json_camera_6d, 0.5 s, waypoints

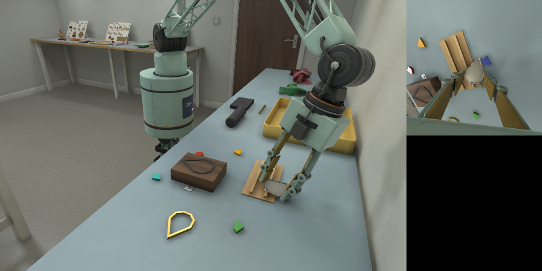R 205 133 681, -27 82 51, 60 56 -57, 63. Camera 462, 2 -89 -46
{"arm": {"position": [0.205, 0.133, 0.681], "rotation": [0.749, -0.152, 0.645, 0.604, 0.557, -0.570], "gripper": 0.063}}

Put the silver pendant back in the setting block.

{"arm": {"position": [0.174, 0.099, 0.675], "rotation": [0.501, -0.269, 0.823, 0.831, 0.414, -0.371], "gripper": 0.060}}
